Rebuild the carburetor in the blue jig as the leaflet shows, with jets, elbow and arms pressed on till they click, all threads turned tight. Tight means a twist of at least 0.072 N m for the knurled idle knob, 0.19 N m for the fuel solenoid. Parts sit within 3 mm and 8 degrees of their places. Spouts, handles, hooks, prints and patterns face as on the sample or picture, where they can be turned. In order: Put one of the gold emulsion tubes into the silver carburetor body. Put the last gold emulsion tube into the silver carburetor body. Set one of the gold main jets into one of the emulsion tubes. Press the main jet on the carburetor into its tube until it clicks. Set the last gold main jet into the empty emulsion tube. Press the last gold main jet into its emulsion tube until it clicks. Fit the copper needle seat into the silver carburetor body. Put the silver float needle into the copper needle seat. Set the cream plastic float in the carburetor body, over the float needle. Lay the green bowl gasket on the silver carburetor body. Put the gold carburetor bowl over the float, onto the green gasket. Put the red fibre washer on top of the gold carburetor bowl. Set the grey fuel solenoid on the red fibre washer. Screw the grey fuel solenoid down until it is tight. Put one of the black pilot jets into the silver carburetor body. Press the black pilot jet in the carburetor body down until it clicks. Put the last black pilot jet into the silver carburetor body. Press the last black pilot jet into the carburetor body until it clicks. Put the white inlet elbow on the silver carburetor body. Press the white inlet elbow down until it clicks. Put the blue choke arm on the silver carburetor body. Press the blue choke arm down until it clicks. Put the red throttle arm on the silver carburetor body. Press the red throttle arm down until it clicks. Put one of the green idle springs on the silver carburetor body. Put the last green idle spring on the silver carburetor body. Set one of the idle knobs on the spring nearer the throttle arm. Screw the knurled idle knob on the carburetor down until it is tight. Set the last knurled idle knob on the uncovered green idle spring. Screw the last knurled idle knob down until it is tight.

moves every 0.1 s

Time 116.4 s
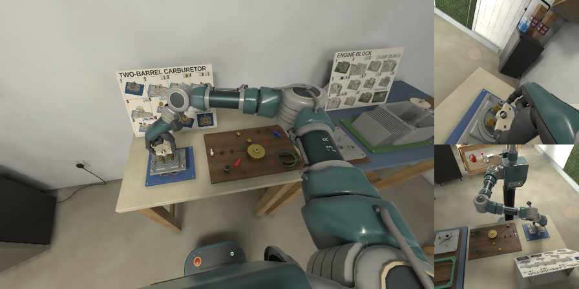C552 R450610328502599486402499482035t515512624i515579625m507545563r490542556l478542551e552557325 E490552

R499502499
R500502499
R500503499
R499504499
R499505499
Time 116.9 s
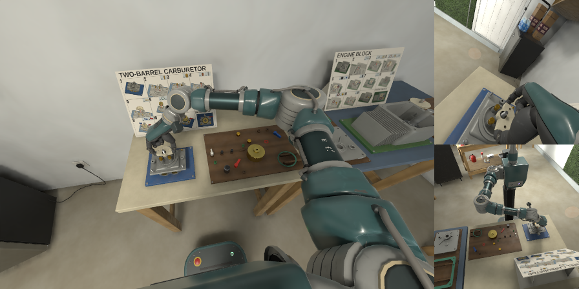C552 R450612328502599486402499482035t515512624i515579625m507545563r490542556l478542551e552558325 E490552

R499505498
R500504499
hold
R499500499t502512499r500501500
hold
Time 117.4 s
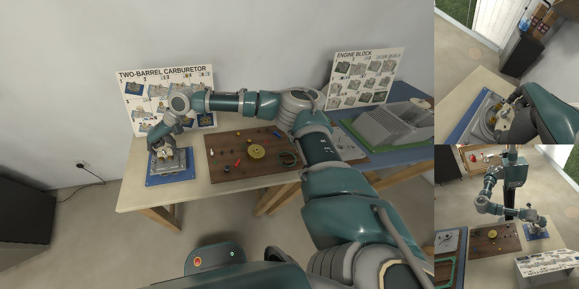C552 R450614328502599486402499482035t515512624i515579625m507545563r490542556l478542551e552559325 E490552

hold
Rt500506500i500494500
Rt499500500i500501500r500499500
Rt499499500
Rt499499500i500501500
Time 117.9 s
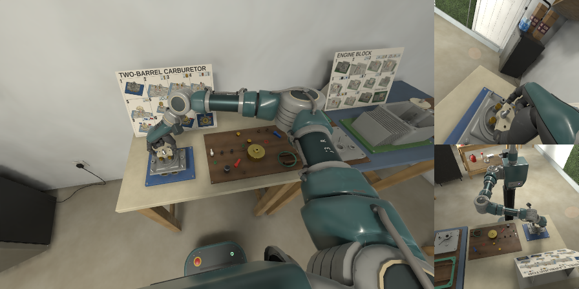C552 R450614328502599486402499482037t515511625i515581626m507545563r490542556l478542551e552559325 E490552

R499501499t500498500i500502500
Rt500497500i500503500
Rt500495500i500506500m500499504r500500503l501498502
Rt500497500m500499507r500499504l500498505
Rm500498507r500497504l500499504
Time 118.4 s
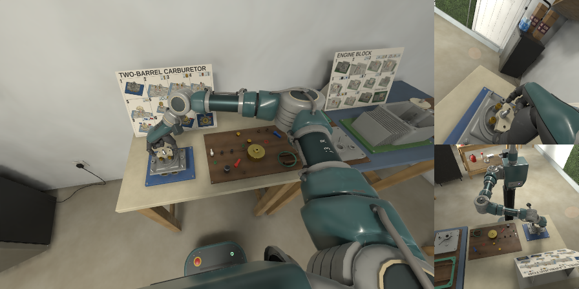C552 R450614328502599486402499482044t515506625i515587626m507543568r490541559l478540554e552559325 E490552

Rm500500506r500499506l500499506
Rm500500504
hold
Rm500500502r500500502l501500502
R500499498
R500497498
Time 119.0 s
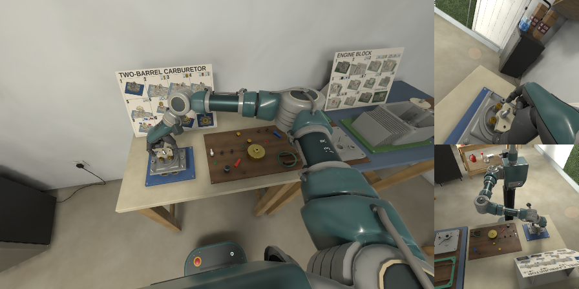C552 R450614328502599486402499482044t515506625i515587626m507543574r490540566l479539560e552559325 E490552

R499495499
R499490499
R499483499
R499479498
R499480498
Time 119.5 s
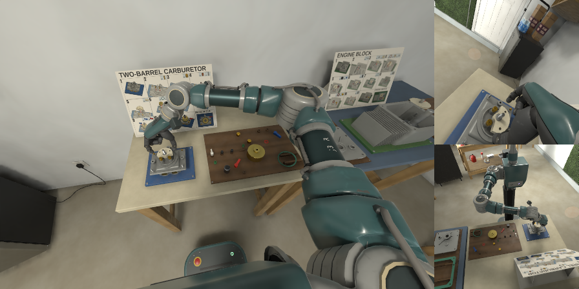C552 R450607328502599486402499482044t515506625i515587626m507543574r490540566l479539560e553556325 E490552

R499486498
R499493499
hold
hold
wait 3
R500501498
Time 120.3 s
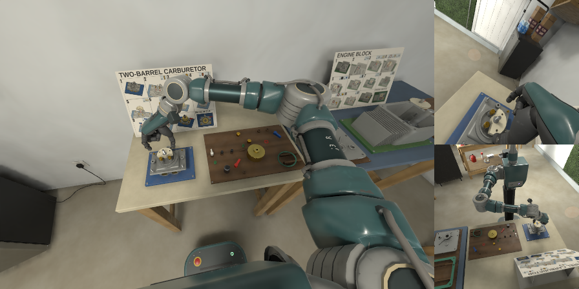C552 R450604328502599486402499482044t515506625i515587626m507543574r490540566l479539560e553554325 E490552

hold
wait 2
Rt500499500i500501500
Rt500496500i502506500m499501511
Rt500489500i505512500m498511532
Rt500485499i506515499m499540547
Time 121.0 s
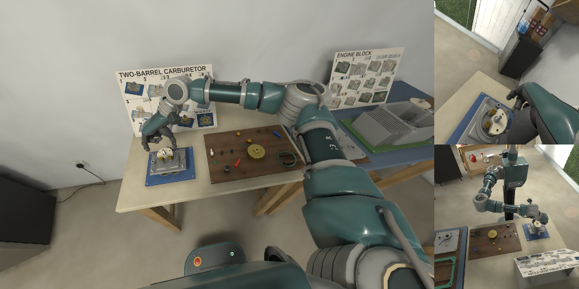C552 R451604328502599486402499482052t515501625i517594626m506544588r490540566l479539560e553555325 E490552

Rt500486498i507512498m501559537
Rm502547518
Rm501528502
Rm500510499
hold
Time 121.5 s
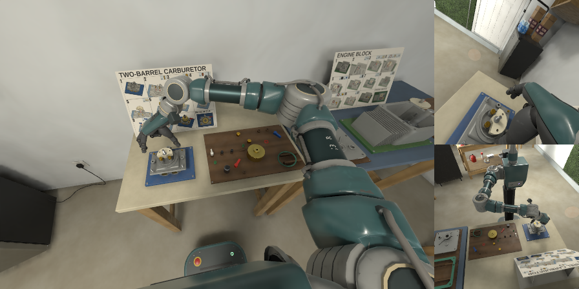C552 R451604328502599486402499482096t515488623i524606624m506606625r490540566l479539560e553555325 E490552

hold
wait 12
R504495499t500508502i500492502m500497500
R510491499m500495500e510492499
R523492500501504500500i500494501m500495500
R536498501502509500500m500495500
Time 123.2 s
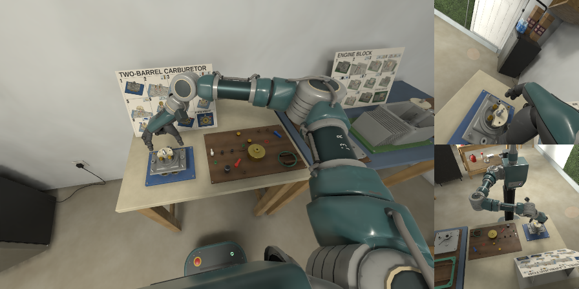C552 R458601328501599487401499486090t515495625i524598626m506601625r490540566l479539560e558552324 E490552

R548505502503514500500t500503500m500499500
R553508502504516500500t501508501i500497500m500497500r500500498l500501498
R555509502504517500500t501500500i500499500m500499500r500500501l500501500e556498474
R555510502503518500500t500497499i500501500m500498500r500500501l500500501e554496469
R554510502503518500500l500499501
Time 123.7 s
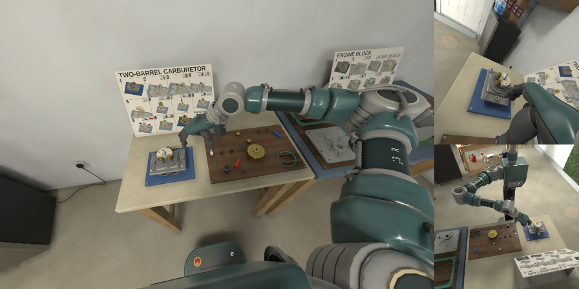C552 R486605330497600494402499517086t515497625i524598626m506599625r490540566l479539560e587549312 E490552

R554511501503517499500
R554510502504517498500t500499500
R555511502504517498500
R555510502503518498500e536502455
R555510501503518498500e532501454
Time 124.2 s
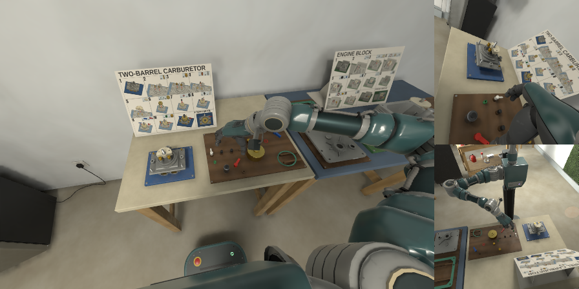C552 R516611332499600501412499548088t515495624i524598625m506598625r490540566l478539560e610552290 E490552

R554510501503517497500e527501453
R554511502503517497500
R554510502503517497500
R554510502503518497500
R554510502502518497500
